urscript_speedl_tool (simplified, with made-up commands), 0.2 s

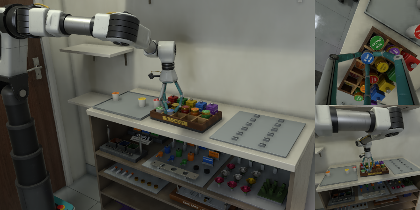R 34 548 1359, 0 100 0, 62 0 79, 40, tips 0 -27 199, 23 13 200, -22 13 199. Base. Camera 604, -2 36 93, 100 4 0

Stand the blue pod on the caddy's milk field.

speedl(in_tool([0.000, 0.000, 0.000, 0.00, 0.00, 0.00]), a=5)
rq_move(195)
set_thumb([0.000, -0.021, 0.000])
set_index([0.026, 0.015, 0.005])
set_middle([-0.024, 0.016, 0.004])
set_base([0.000, 0.000, 0.00])
